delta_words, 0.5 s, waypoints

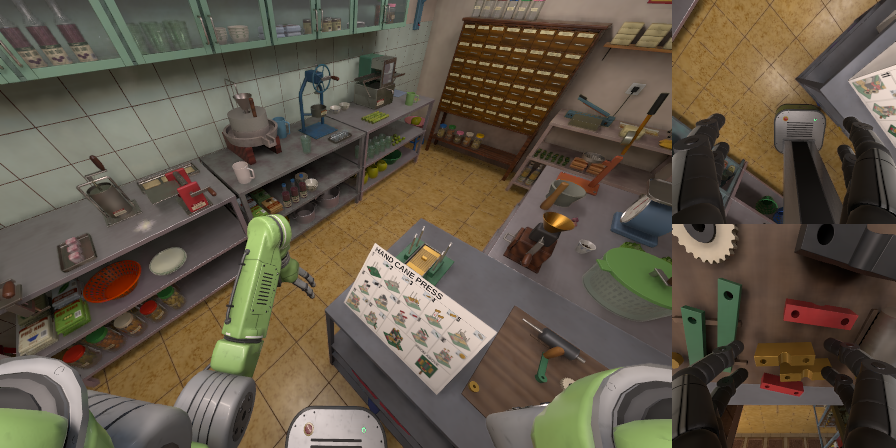R 779 777 -28, 20 96 -19, 68 0 74, 89, tips 18 -52 146, 18 53 147, -18 53 146, -18 -52 147. L -146 619 324, 0 100 0, 100 0 -1, 126, tips 18 74 147, 18 -74 147, -18 -74 147, -18 74 147. Base. Camera 834, 0 72 69, 100 0 0

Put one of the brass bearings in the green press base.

R down 25 tipaway 0 close 1t500500500i500500500m500500500r500500500 B500500500
